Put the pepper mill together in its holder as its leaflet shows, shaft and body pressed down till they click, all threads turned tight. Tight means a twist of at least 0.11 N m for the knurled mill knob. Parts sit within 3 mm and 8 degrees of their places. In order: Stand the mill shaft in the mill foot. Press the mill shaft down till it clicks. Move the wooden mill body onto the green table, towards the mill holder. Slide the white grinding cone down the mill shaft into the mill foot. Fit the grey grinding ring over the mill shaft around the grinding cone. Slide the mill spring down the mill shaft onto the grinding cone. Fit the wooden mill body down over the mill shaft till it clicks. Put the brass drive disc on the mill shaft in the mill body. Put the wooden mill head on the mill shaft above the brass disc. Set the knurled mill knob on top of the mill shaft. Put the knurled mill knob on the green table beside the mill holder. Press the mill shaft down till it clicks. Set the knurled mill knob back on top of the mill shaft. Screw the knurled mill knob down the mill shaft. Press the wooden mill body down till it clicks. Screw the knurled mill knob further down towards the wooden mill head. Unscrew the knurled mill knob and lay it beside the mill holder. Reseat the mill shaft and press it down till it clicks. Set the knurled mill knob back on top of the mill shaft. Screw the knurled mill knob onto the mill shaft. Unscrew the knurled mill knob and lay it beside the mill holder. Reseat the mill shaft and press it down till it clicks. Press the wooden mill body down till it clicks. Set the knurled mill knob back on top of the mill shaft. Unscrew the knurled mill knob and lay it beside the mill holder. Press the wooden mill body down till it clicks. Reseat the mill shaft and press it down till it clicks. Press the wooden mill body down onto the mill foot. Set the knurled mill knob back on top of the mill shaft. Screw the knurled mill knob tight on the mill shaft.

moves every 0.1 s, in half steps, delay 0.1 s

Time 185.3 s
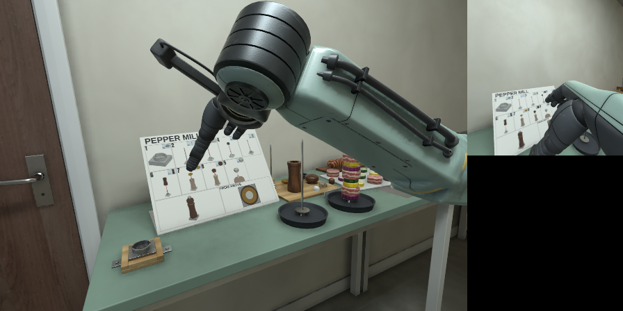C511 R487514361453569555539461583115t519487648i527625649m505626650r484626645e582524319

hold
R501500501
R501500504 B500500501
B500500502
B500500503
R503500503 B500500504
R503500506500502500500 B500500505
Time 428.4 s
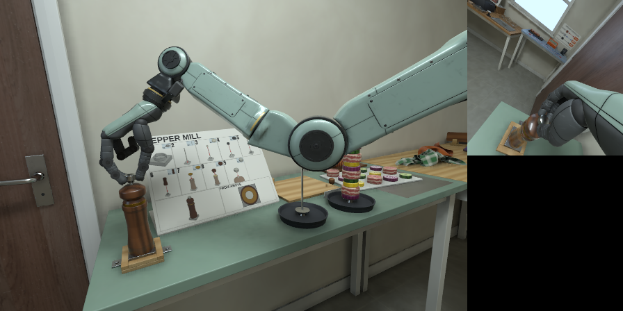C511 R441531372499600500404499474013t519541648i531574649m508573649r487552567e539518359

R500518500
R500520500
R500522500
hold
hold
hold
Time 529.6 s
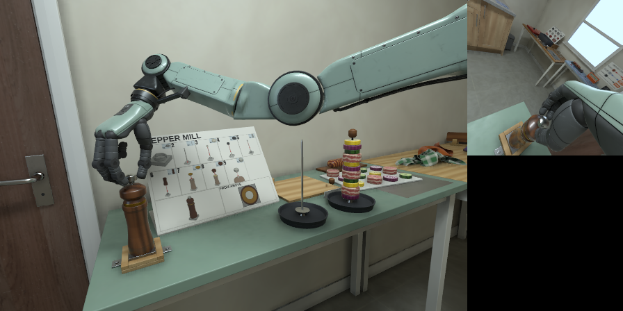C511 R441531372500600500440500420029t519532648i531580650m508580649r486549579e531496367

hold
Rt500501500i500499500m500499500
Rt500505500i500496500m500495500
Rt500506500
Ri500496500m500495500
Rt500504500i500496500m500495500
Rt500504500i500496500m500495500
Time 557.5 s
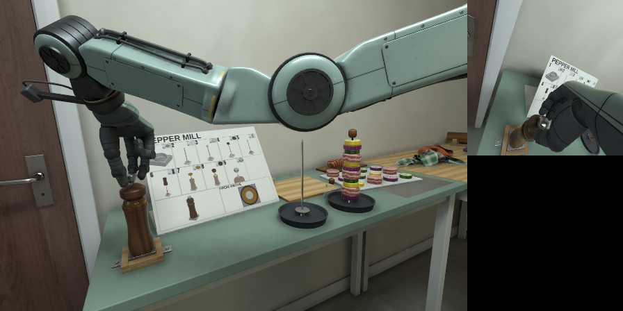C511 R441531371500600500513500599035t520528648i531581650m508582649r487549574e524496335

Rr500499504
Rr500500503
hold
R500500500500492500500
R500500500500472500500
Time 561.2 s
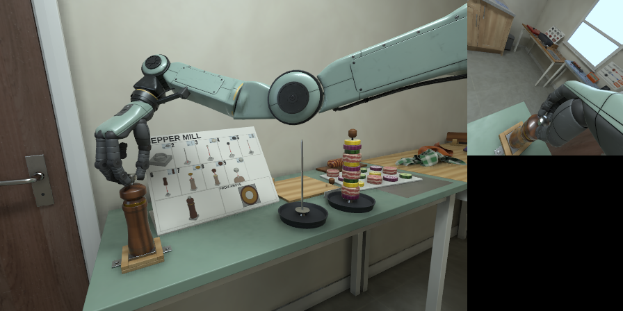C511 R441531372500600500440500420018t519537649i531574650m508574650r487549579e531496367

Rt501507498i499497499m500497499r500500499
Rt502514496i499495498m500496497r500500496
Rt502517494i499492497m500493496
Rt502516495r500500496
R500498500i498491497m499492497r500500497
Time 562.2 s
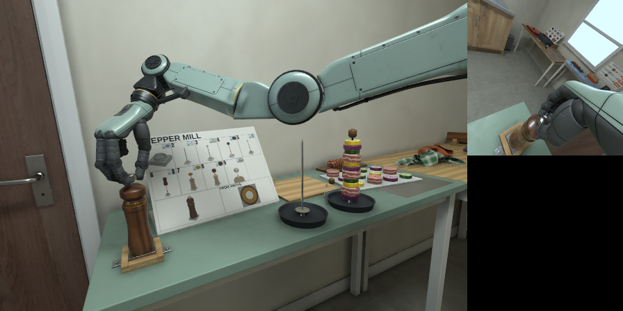C511 R440531372500600500440500420015t520539648i531573650m507573649r487550571e531496367

R500500500500528500500
R500500500500542500500
R502500499500548500500t501515496r500501498
R502500499502558499500
R502502499502566499500
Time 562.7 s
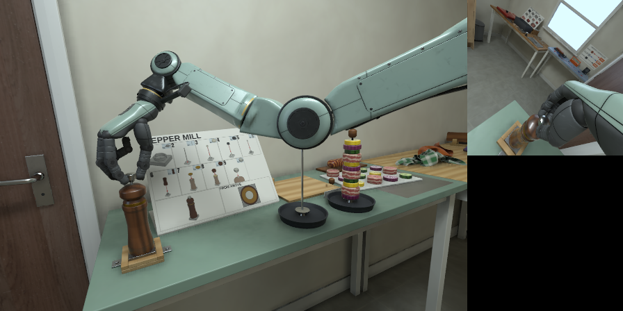C511 R441531372500600500413500451015t520539649i531573650m507573649r487551567e536511363

R500500497500570500500
R500500500500578500500
R502500499502582499500
R500500497502584499500
R499500498502586499500
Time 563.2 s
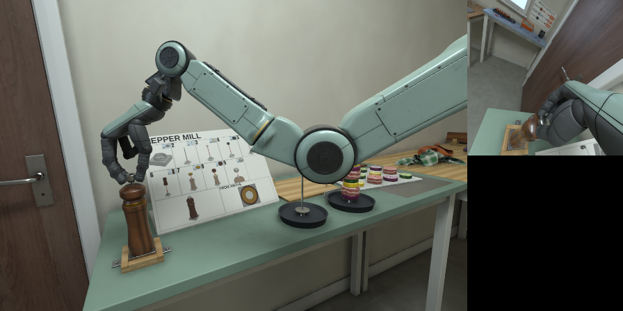C511 R441531372500600498403500524015t520539649i531573650m507573649r487551567e539523351

R499500498503586497500
R500500497503586497500
R500500497503584497500
R499500498503580497500
R499500498503576497500
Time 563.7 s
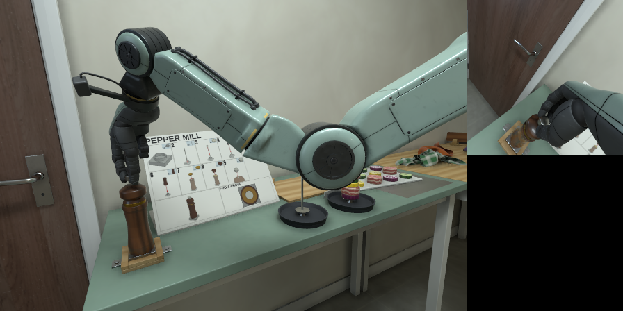C511 R441531371499600499451501587015t520539649i531573650m507573649r487551567e533517339

R499500498503572497500
R499500498502562499500
R500500500502552499500t500516496m500494498r500501500
R502498499500548497500
R502498499500532497500
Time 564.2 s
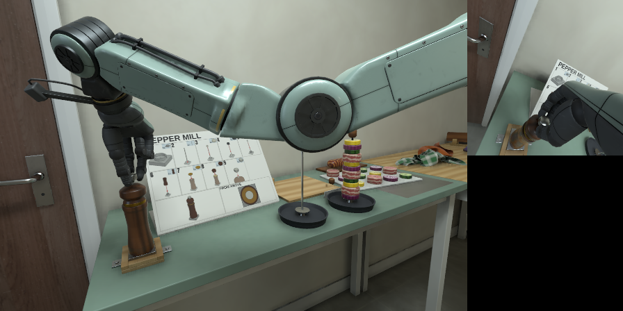C511 R440531371499600500503500600015t519539649i531573650m507573650r487551567e526503335

R500500500500512500500
hold
hold
Rt501510497i499494498m500495498
Rt500502500i500499500m500499500
Rt500499500i500501500m500501500
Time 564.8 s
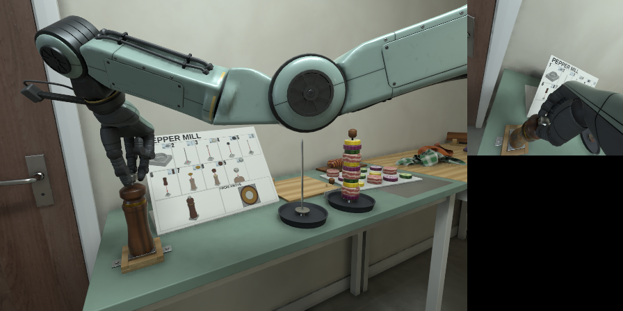C511 R441531371500600500513500599016t519539649i531573650m507573650r487552567e524496335

hold
Rt500500499i500501500m500501500
Rt500499500i500501500m500501500
Rt500497500i500504500m500504500
Rt501492500i500508500m500508500r500498504
Rr500497507
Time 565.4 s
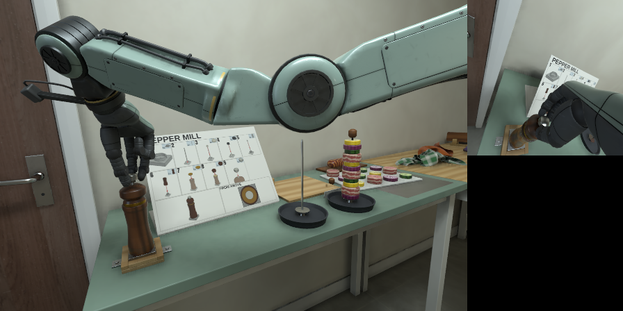C511 R441531371500600500513500599026t519534649i531579650m507579650r487551568e524496335

Rt501495500i500504500r500497508
Rt500499500m501501500r500499507
Rr500500506
Rr500500504
hold
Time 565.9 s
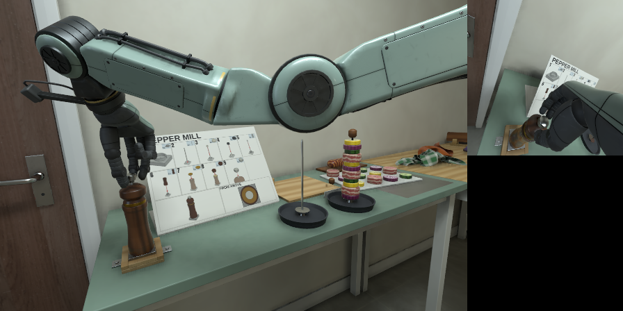C511 R441531371500600500513500599035t519529649i531583650m508583650r487549579e524496335

R500500500500494500500
R500500500500474500500
R500500500500458500500
R501500502500450500500
R501500502500440500500
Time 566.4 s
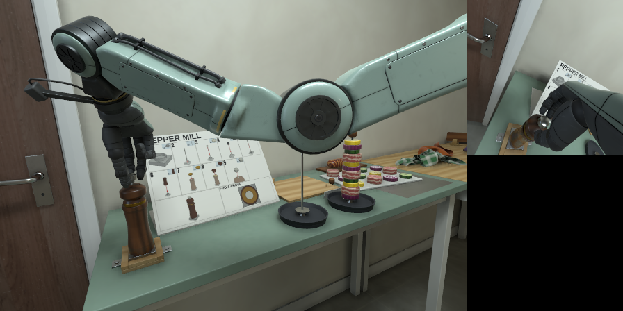C511 R441531371500600500485500599034t519529649i531583650m508583650r487548579e528508336

R500500500500430500500
R501500502500426500500
R501500502498422501500
R501500502498418501500
R500500503498414501500
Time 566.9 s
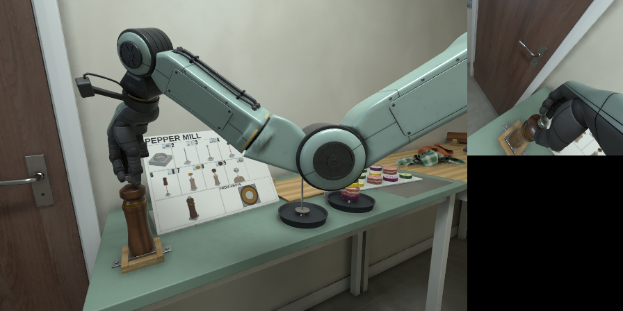C511 R441531371501600501422500563034t519529649i531583650m508583650r487548579e537522343

R500502503498414501500
R500500503497414500500
R500500500497416500500
R500500500497416500500
R498500501497420500500
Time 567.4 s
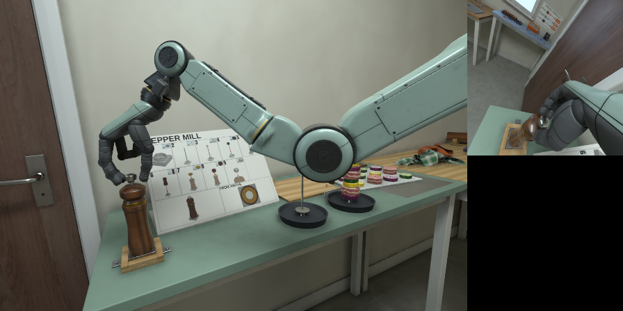C511 R441531371500600502401501485034t519529649i531583650m508583650r487548579e539519357

R500498503496426501500
R501498502496430501500
R500500500497438500500
R500500500499448498500
R500498500499454498500
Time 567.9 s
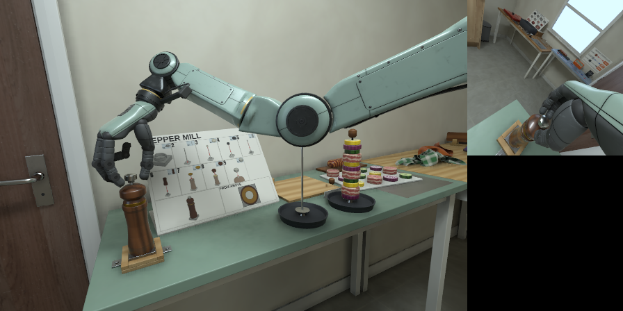C511 R440531372500600501429500429034t519529649i531583650m508583650r487548579e533503365

R500498500497470500500
hold
R501500502500498500500
hold
hold
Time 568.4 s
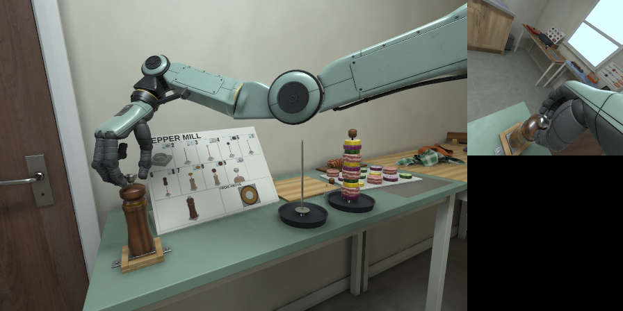C511 R440531372500600500440500420034t519529649i531583650m508583650r487548579e531496367

Rt500502500i500498500m500498500
Rt500506500i500495500m500494500
Rt500506500i500495500
Rt500506500i500494500m500494500
Rt500505500i500494500m500494500
Rt500505500i500494500m500494500
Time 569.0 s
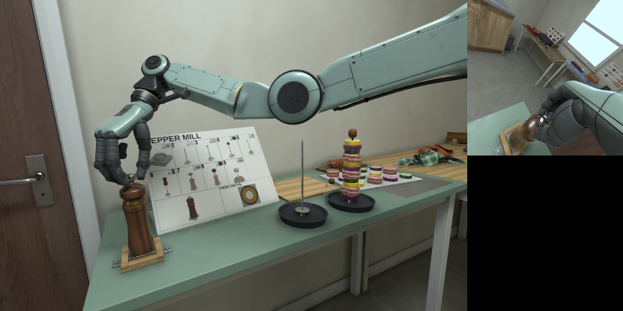C511 R440531372500600500440500420020t519537649i531575650m508575650r487548579e531496367

Rt500501500i500494500m500494500
Rt500506498i499498499m500497498
Rt501512496i499496498m499496497r500500497
R500500500t502519494i499495497m499494496r500500496
Rt501517495i499493498
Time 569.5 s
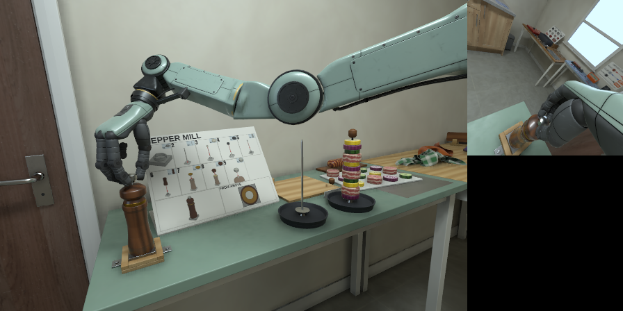C511 R440531372500600500440500420016t520538648i531574650m508573650r487549577e531496367

Ri499492498m500492497r500500497
Rt501515496r500500497
Rr500500497
Rr500501497
R500498500500502500500r500501497
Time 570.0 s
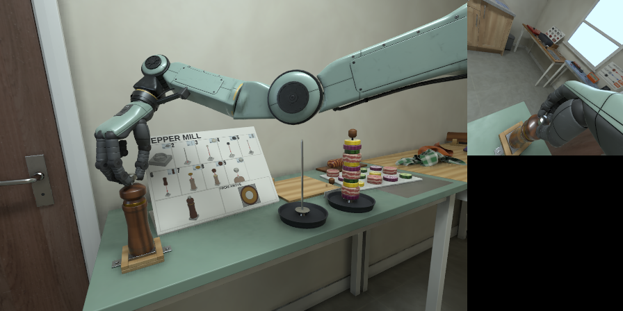C511 R440531372500600500440500420016t520539649i531573650m508573650r487549572e531496367

R500498500500516500500
R502500499500534500500r500501497
R502502499500544500500
R502502499500552500500
R500500500500562500500m499493497r499501498
